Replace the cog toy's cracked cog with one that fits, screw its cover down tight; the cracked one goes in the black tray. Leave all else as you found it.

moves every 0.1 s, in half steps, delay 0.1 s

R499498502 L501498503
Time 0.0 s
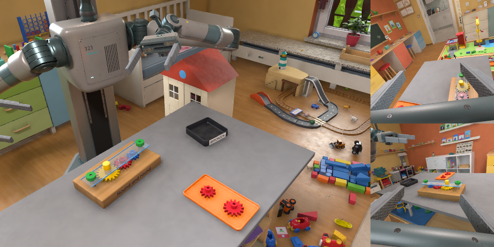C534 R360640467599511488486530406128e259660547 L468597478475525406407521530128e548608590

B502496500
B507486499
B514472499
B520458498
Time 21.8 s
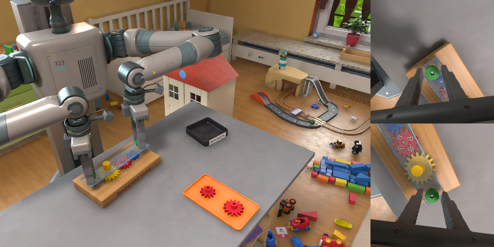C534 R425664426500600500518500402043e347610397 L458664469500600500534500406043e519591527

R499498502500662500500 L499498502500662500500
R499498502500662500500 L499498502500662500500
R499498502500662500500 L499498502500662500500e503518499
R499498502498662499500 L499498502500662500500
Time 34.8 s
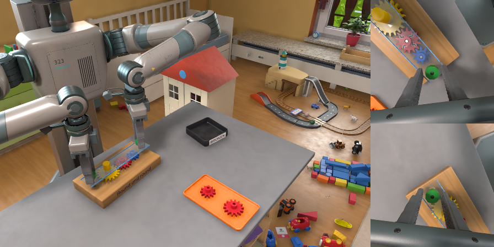C534 R425664426500600500481500598043e346609397 L458664469500600500465500594043e516576527

R499498502498518499500 L499498502500518500500
R499498502498562499500 L499498502500562500500
R499498502500608500500e500494500 L499500502500610500500e508520501
R499498502500640500500 L501500503500644500500
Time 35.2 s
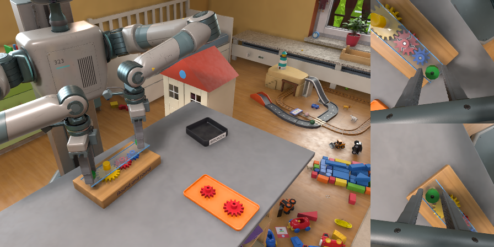C534 R425664426500600500504500600043e346609397 L458664469500600500488500599043e516578527

R499498502500656500500 L501500503500658500500
R499498502500662500500 L499498502500664500500
R499498502500662500500 L499498504500666500500e509530499
R499498502500662500500 L499498502500664500500
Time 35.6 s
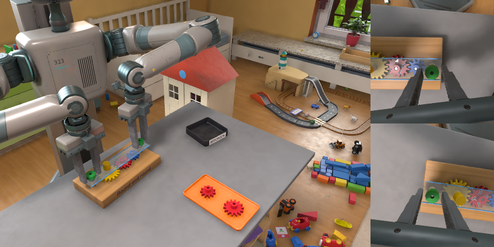C534 R425664426500600500569500573043e346608397 L458664469500600500557500582043e517581527

R499498502500660500500e500492500 L499498502500662500500e503520497
R499498502500658500500 L499500502500660500500
R499498502500656500500 L499500502500660500500
R499498502500656500500 L499498502500660500500
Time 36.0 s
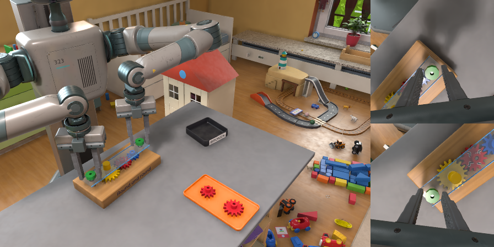C534 R425664426500600500600500498043e346607397 L458664469500600500599500512043e518584527

R499498502500656500500 L499498502500660500500
R499498502498656499500e500492500 L499498502500658500500e506524500
R499498502498656499500 L499498502498658499500
R499498502498656499500 L499498502498658499500
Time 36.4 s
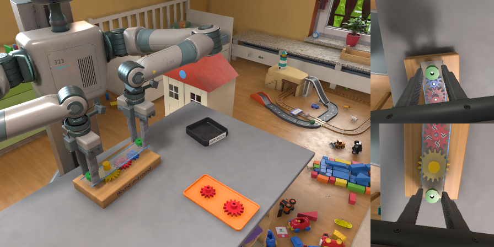C534 R425664426500600500567500426043e346606397 L458664469500600500576500435043e519589527

R499498502500656500500 L499498502498660499500e503518499
R499498502500656500500 L499498502500660500500
R499498502500656500500 L499500502500658500500
R499498502500658500500e502492501 L499500502500626500500
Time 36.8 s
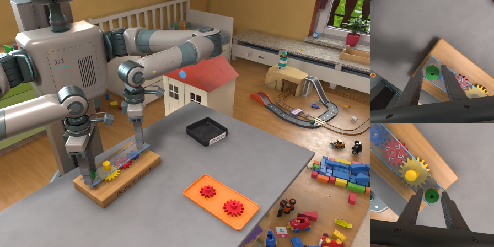C534 R425664426500600500492500400043e346605397 L458664469500600500503500400043e520591527

R499498502500660500500 L499498502500580500500
R499496502498662499500
R499498502498662499500
R499498502498630499500
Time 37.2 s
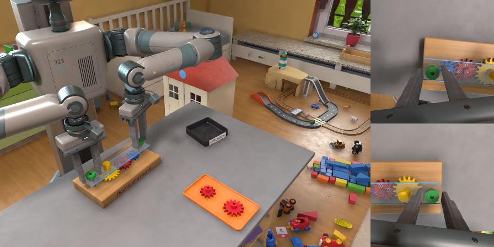C534 R425664426500600500421500439043e346604397 L458664469500600500459500409043e520593526

R499498502500584500500
R499498502 L499500502
hold
hold
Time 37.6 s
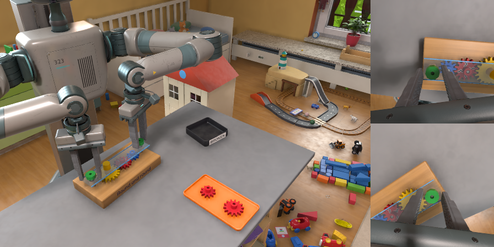C534 R425664426500600500402500481043e346603397 L458664469500600500459500409043e520593526

hold
R499498502500500500460 L499498502498502499460
R499498502500500500460 L499498502498502499460
R499498502500500500490 L499498502500500500465
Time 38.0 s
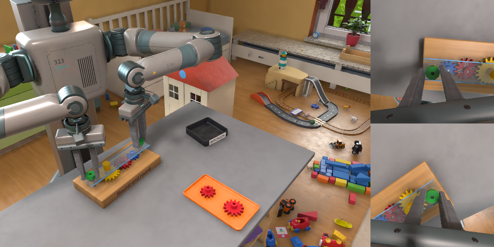C534 R425664426500600500402500482029e346604397 L458664469500600500458500409029e520593526

R499498502500500500490 L501498503500500500500
R499498502500498500490 L501498503500498500500
R499498502500468500500 L501498503500466500500
R499498502500424500500e502500501 L501498503500420500500e499488502
R499498502500384500500 L501498503500376500500
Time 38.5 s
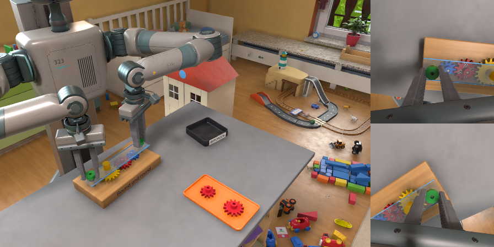C534 R425664426500600500403500475029e346604397 L458664469500600500464500407029e520594526

R499498502500360500500 L501498503500350500500
R499498502500350500500 L501498503500340500500
R499498502500348500500 L501498503500336500500e496478501
R499498502500346500500 L501498503500336500500
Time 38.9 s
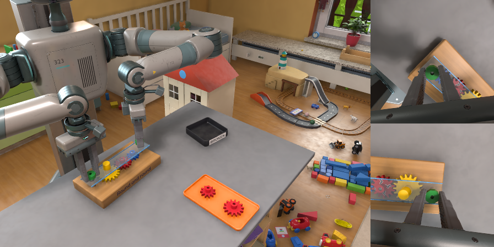C534 R425664426500600500442500419029e346604397 L458664469500600500537500407029e520591527

R497498501500346500500e498504499 L501498503500334500500
R497498501500344500500 L501498503500334500500
R497498501500344500500 L501498503500334500500
R497498501500346500500 L501498503500334500500e494476500
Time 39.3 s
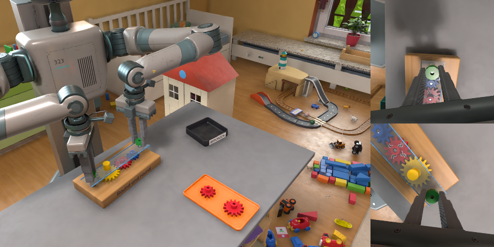C534 R425664426500600500519500402029e346605397 L458664469500600500594500467029e519587527

R497498501500346500500 L501498503500334500500
R498498499500346500500 L501496503500334500500
R498498499500344500500 L501496503500334500500
R498498499500344500500e502504501 L501496503500334500500e493472502
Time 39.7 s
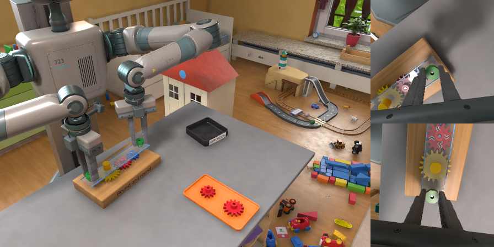C534 R425664426500600500584500445029e346606397 L458664469500600500587500550029e518584527

R498498499500346500500 L501496503500334500500
R498498499500346500500 L501496503500334500500
R500498500500346500500 L501496503500336500500e491470501
R500498500499346502500 L501496503500368500500
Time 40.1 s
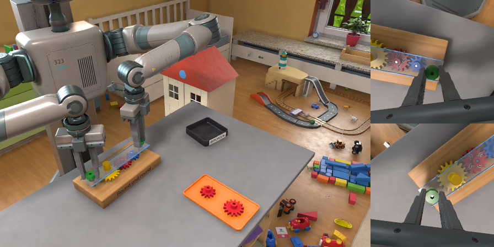C534 R425664426500600500595500533029e346607397 L458663469500600500508500600029e517579527

R500496500500346500500 L499498502500416500500
R500494500500378500500 L499496502
R500490500500420500500 L499492502
R500490500 L499490502
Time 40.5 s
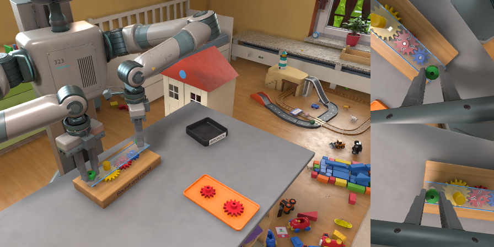C534 R425663426500600501556500583029e346608397 L458663469500600500473500596029e516577527

hold
hold
hold
hold
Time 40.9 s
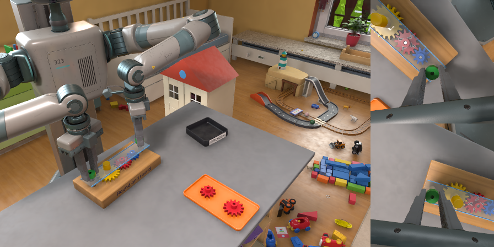C534 R425663426500600501547500588029e346608397 L458662469500600500472500596029e516576528

R495478496498514499500 L502482507500510500500
R490464488498532499500 L505468515500526500500
R478462473498566499500e471476498 L512466530500558500500
R466474460500598500500e458480498 L519474547500590500500
R457488448500624500500e441484498 L526488558500614500500
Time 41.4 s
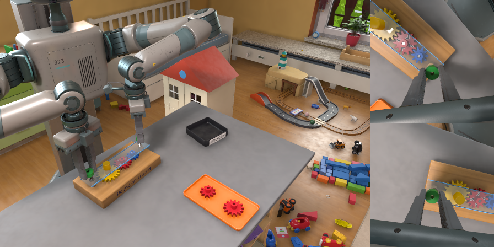C534 R423658423500600500563500578029e343605396 L459659471500600500488500599029e518575531

R453498442500636500500 L528496563500626500500
R453510442500642500500 L530502564500632500500
R456520446500642500500 L528506563500634500500e531532556
R460544451500636500500 L527516561501634498500
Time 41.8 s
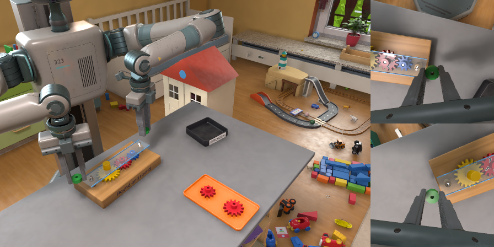C534 R417658416500600500596500529029e336604396 L462658479500600499543501590029e522578538

R468570460500626500500 L524532556501632498500
R477590475498604499500 L520554545501622498500
R488598487498580499500 L515576535500610500500
R495588496498554499500 L509590522500592500500
